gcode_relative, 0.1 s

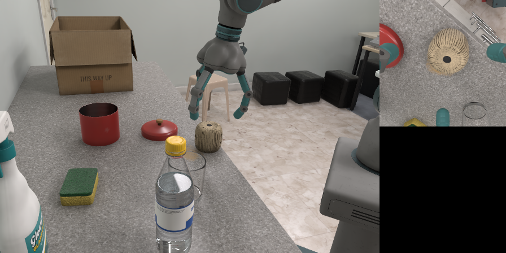R 467 196 126, 14 6 -99, -79 61 -8, 126, tips 0 -73 179, 63 36 179, -63 37 179. Camera 152 920 448, 41 -80 -44, -88 -47 4

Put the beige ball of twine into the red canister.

G91 G1 X-0.1 Y0.3 Z-12.5 A0.0 B0.0 C0.0 S118.9
M100 (thumb) 0.0 6.1 0.0
M100 (index) -5.7 -3.4 0.0
M100 (middle) 5.1 -3.1 0.1
